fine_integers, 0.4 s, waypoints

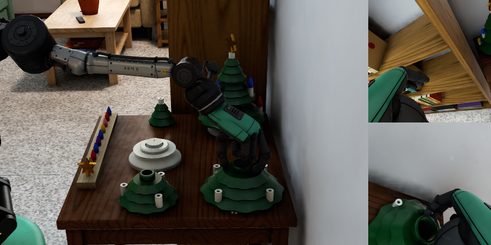R 612 -667 69, 2 0 -100, 76 -65 2, 50, tips 15 10 124, 24 75 126, 6 74 125, -10 40 66, -21 39 59. L 490 -84 323, 0 0 -100, -100 0 0, 96, tips 15 12 123, 21 -106 124, 4 -106 125, -13 -107 122, -28 -104 102. Camera 169 -1526 605, 31 85 -42, 93 -36 -3
61167,-66735,6930,28424,13042,314,4980,1487,960,12442,2431,7462,12605,597,7417,12534,-954,4040,6623,-2096,3895,5938,48974,-8408,32297,22217,-22202,-5,9600,1511,1199,12309,2108,-10569,12422,400,-10623,12529,-1252,-10686,12156,-2813,-10440,10220

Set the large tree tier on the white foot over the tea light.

61017,-66663,6567,28503,13070,221,3332,1682,4183,11837,2197,5853,12161,534,6139,12115,-953,4040,6248,-2096,3895,5638,49022,-8431,32276,22220,-22203,-10,9600,1511,1199,12309,2108,-10569,12422,400,-10623,12529,-1252,-10686,12156,-2813,-10440,10220
